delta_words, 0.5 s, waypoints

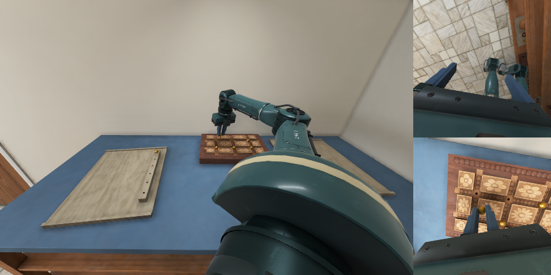R 78 367 687, -8 98 19, 93 0 37, 16. L -379 324 -179, -1 100 0, 54 1 84, 110. Base. Head -57 30. Camera 472, 0 50 87, 100 0 0

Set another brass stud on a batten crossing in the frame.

R right 68 down 9 away 27 tipaway 0 close 7 L right 0 tipright 1 B500500500 E501500
